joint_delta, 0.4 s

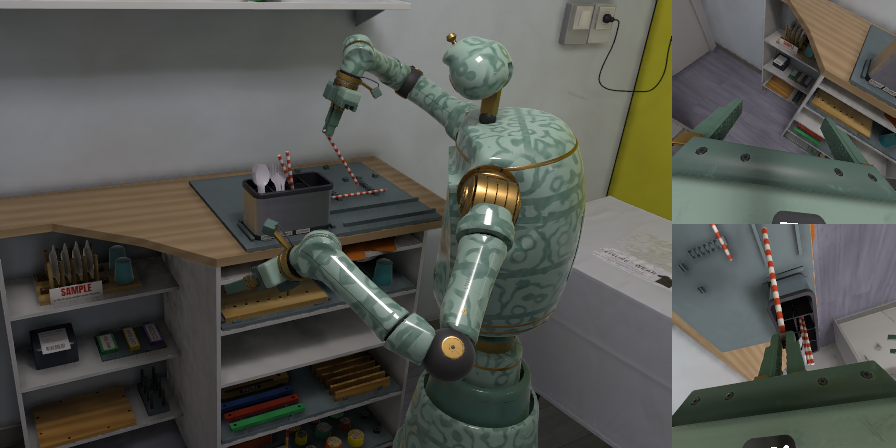R joints 115 53 -74 115 -120 118 -9, 471 -205 266, 27 16 -95, -55 83 -2, 8. L joints 18 52 -1 122 -137 69 160, 535 298 93, 71 -41 -57, -49 -87 1, 110. Torso joints 273. Base. Camera 228 1472 782, 11 -90 -42, -99 -15 7

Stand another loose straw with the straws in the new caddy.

R481457614537463426633501 L499499499498499499499500 T501 B500500500
